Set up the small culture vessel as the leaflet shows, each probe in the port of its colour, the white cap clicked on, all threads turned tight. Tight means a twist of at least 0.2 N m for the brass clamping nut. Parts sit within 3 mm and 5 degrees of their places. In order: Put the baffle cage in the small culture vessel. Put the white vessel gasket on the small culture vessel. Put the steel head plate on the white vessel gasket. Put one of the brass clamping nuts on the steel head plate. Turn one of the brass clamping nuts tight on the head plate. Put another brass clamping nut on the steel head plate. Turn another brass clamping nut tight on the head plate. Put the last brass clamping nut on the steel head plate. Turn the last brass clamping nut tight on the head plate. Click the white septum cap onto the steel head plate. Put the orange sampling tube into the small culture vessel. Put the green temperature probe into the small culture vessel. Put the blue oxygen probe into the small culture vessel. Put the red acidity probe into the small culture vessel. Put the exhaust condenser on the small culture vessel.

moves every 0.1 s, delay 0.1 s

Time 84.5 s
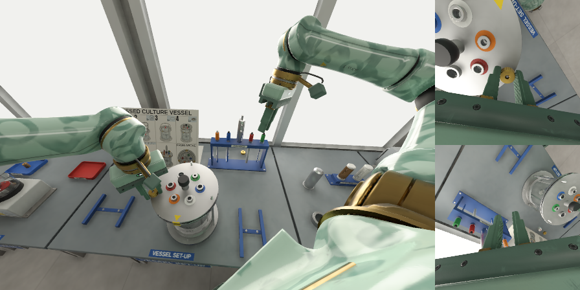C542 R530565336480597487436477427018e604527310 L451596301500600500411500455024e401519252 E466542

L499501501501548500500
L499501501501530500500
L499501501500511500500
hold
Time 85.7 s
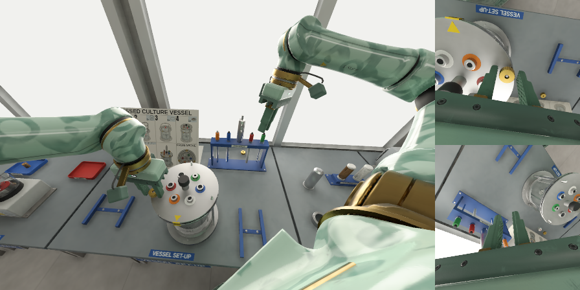C542 R530565336480597487436477427018e604527310 L451596302500600500401500512034e401518252 E466542

L500500500500448500500
L500500499500446500500
L500500499499446500500
L500500500499446500500
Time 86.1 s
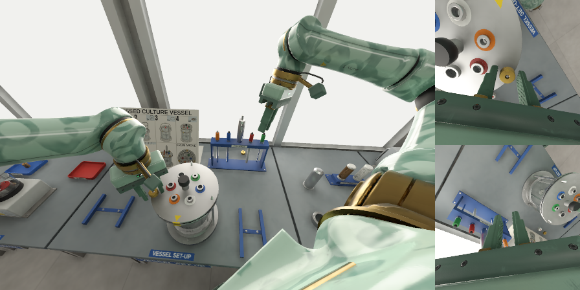C542 R530565336480597487436477427018e604527310 L451596301500600500422500438034e401520252 E466542

L500499500500446500500
L500499499500446500500
L500500499500446500500
L500500500499446501500
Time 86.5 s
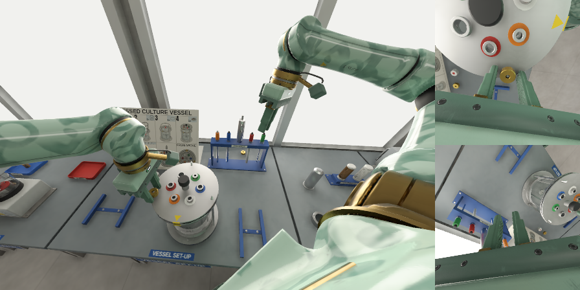C542 R530565336480597487436477427018e604527310 L451596301501600500493500400034e400521252 E466542

L500500500499446500500
L500500500500446500500
L500499499500446500500e496508499
L500500498500446500500
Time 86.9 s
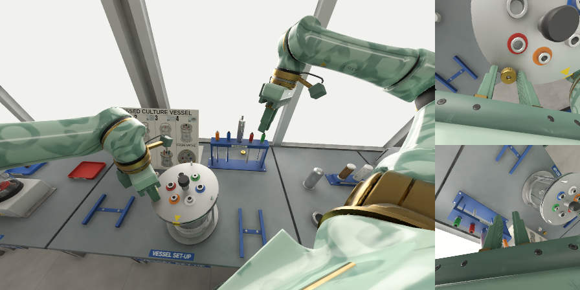C542 R530566336480597487436477427018e604527310 L451596302500600500569500428034e399523252 E466542

L500500499500446501500
L500500500499446501500
L500499500499446500500
L500500500500446500500
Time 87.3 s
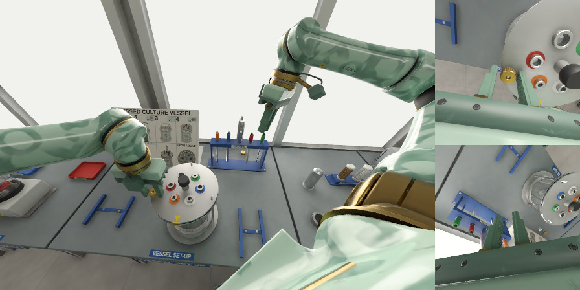C542 R530566336480597486436477427018e604527310 L451597302500600500599500514034e398528252 E466542

L500500499500446500500
L500499499500446500500
L500500499499446500500
L500500500499446500500
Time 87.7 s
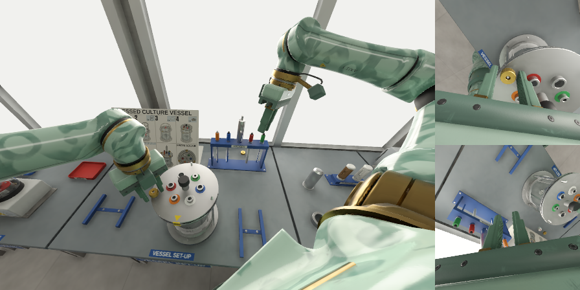C542 R530566336480597487436477427018e604527310 L451597302501600500556500583034e397532252 E466542

L500500500500446501500e499513501
L500500499500446501500
L500500499499446500500
L500500500500450500500
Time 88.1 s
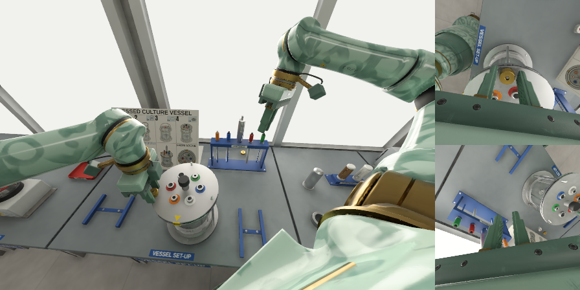C542 R530566336480597487436477427018e604527310 L451597301500600500487500599034e397536252 E466542

L500500500500470500500
L501499499500490500500
hold
L500500500500500500466
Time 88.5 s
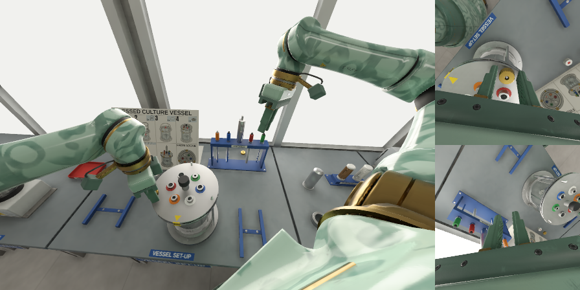C542 R530566336480597487436477427018e604527310 L451597301500600500451500587034e396539252 E466542

hold
hold
hold
L500500500500504500500
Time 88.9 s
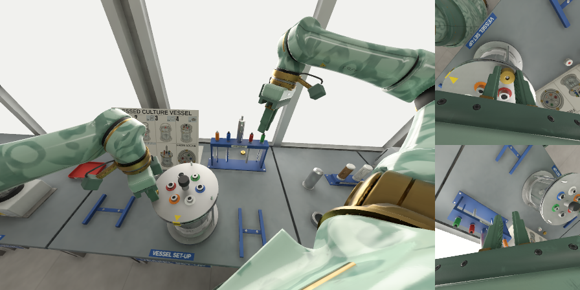C542 R530566336480597487436477427018e604527310 L451597301501600500451500587024e396539252 E466542

L500500500500524500500
L500500500501544500500
L500500500501552500500
L500500500500554500500
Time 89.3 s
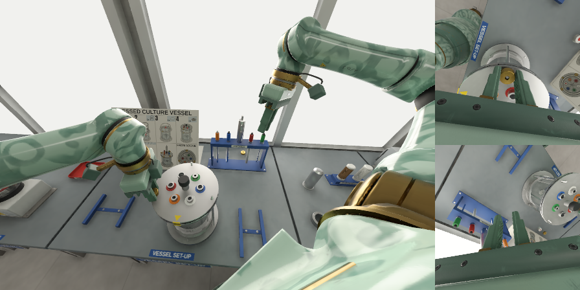C542 R530566336480597487436477427018e604527310 L451597302500600500494500600024e397537252 E466542

L500500500501554500500
L500500500501554500500
L500499499500554500500
L500499499501554500500
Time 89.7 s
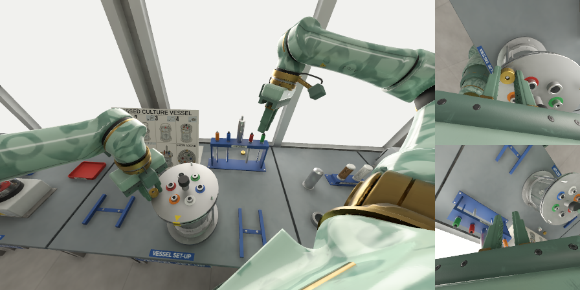C542 R530566336480597487436477427018e604527310 L451597302500600500570500571024e397532253 E466542

L500499499501554500500
L499499499500554500500
L499499499500554499500
L499499499500554499500
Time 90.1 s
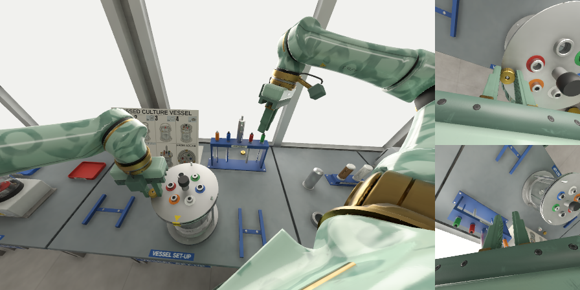C542 R530566336480597487436477427018e604527310 L451597302500600500599500486024e398527252 E466542

L499499499501554500500
L499499499501554500500
L499499499500554500500
L498499499500554500500
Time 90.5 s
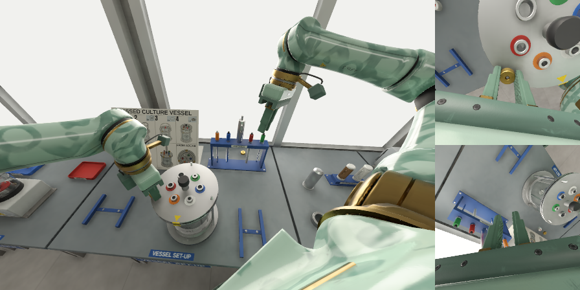C542 R530566336480597487436477427018e604527310 L451597302500600500564500423024e399525252 E466542

L498499499501554500500
L498499500501554500500
L498499500500554500500
L498499500501553500500
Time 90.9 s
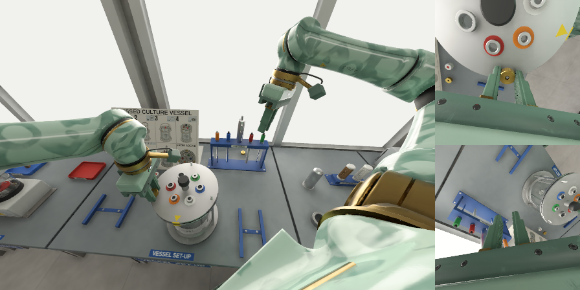C542 R530566336480597487436477427018e604527310 L451597301501600500486500401024e400522252 E466542

L498499500501554500500
L498499500501554500500
L498499501501554500500
L498499501501554500500
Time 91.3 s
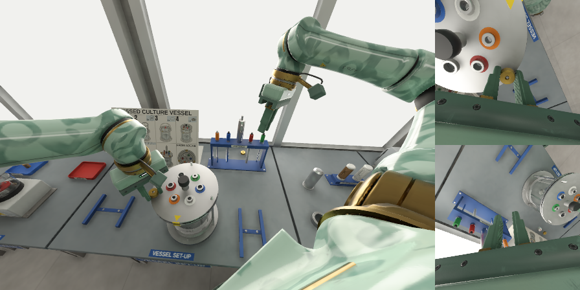C542 R530566336480597487436477427018e604527310 L451597301501600500417500444024e401520252 E466542

L499498501501554500500
L499498501501550500500
L499498501501531500500
hold
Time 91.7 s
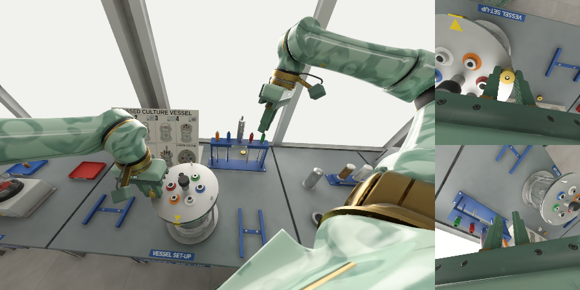C542 R530566336480597487436477427018e604527310 L451597301500600499401500516024e402519253 E466542

hold
hold
L499498501501500500510
hold
hold
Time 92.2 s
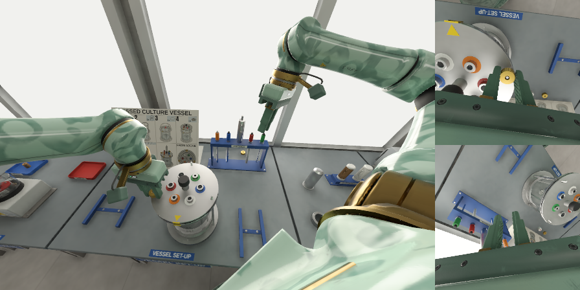C542 R530566336480597487436477427018e604527310 L451597301500600500402500520025e402518252 E466542

hold
L501500499500487500500
L501500499500465500500
L500500500500451500500
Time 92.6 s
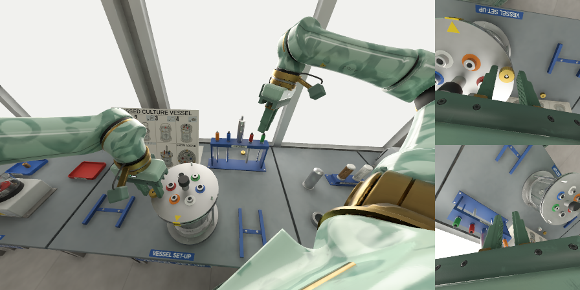C542 R530566336480597487436477427018e604527310 L451597301500600500400500504034e402519252 E466542

L500500500499447500500
L500499499499446500500
L500499499500446500500
L500500500500446500500
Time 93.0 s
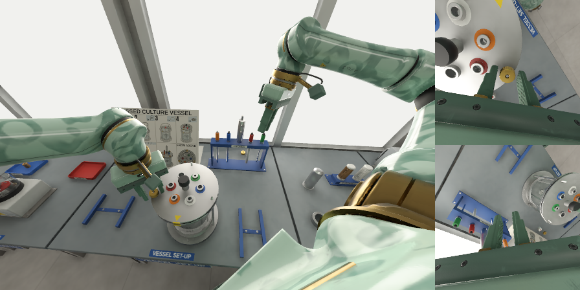C542 R530566336480597487436477427018e604527310 L451597302500600500428500430034e401520252 E466542

L500500500500446500500
L500500499500446500500
L500500499500446500500
L500499500499446500500
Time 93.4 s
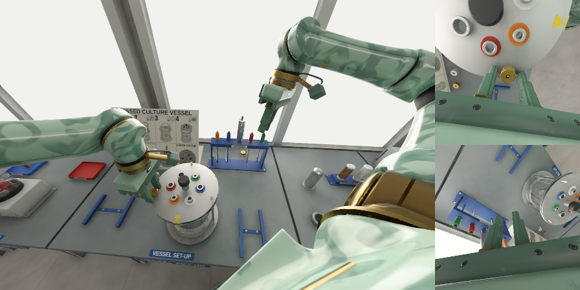C542 R530566336480597487436477427018e604527310 L451597302500600500503500400034e400522252 E466542

L500499500499446500500
L500500499500446500500e497508500
L500500499500446501500
L500500499500446501500
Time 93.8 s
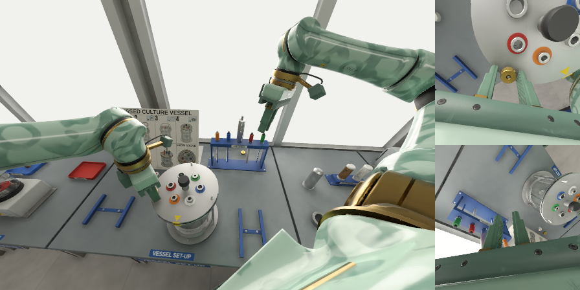C542 R530566336480597487436477427018e604527310 L451597302501600500569500428034e399524252 E466542

L501499500500446500500
L500500500500446500500
L500500499499446500500
L500500499499446500500
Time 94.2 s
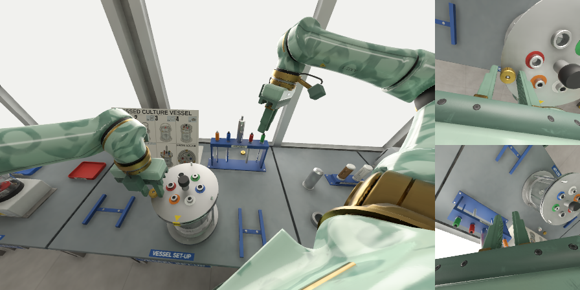C542 R530566336480597487436477427018e604527310 L451597302500600500600500503034e398527252 E466542

L500500500500446500500
L500499500500446501500
L500500499499446501500e499512501
L500500499500446500500
